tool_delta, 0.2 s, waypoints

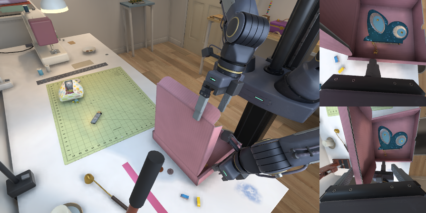R 155 343 384, -20 97 -15, 77 26 58, 110. L 211 562 334, -29 88 38, 80 1 60, 0. Base. Camera 621, 1 65 76, 100 -2 0

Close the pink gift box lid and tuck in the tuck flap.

R501514498501499500500 L497501504500499499501 B500501500
